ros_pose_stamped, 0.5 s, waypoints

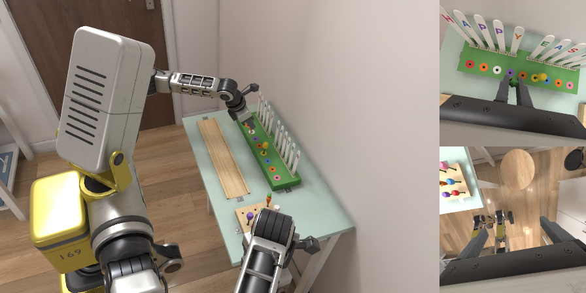R 298 -286 262, 0 0 -100, 0 -100 0, 110. L 567 300 124, 49 -3 -87, -7 -100 -1, 15. Base. Camera 114 -502 947, 26 64 -72, 93 -37 1
right_pose: {position: {x: 0.2980, y: -0.2863, z: 0.2616}, orientation: {x: -1.000, y: 0.001, z: -0.001, w: 0.000}}
right_gripper: {position: 0.1100}
left_pose: {position: {x: 0.5666, y: 0.3001, z: 0.1241}, orientation: {x: 0.967, y: -0.036, z: 0.252, w: 0.005}}
left_gripper: {position: 0.0154}
base: {forward: 0.0000, left: 0.0000, turn_left: 0.000}

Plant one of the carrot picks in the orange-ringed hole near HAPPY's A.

right_pose: {position: {x: 0.2980, y: -0.2863, z: 0.2614}, orientation: {x: -1.000, y: 0.001, z: 0.000, w: 0.000}}
left_pose: {position: {x: 0.5996, y: 0.3827, z: 0.1193}, orientation: {x: 0.967, y: -0.037, z: 0.253, w: 0.001}}
left_gripper: {position: 0.0000}
base: {forward: -0.0001, left: 0.0000, turn_left: 0.000}
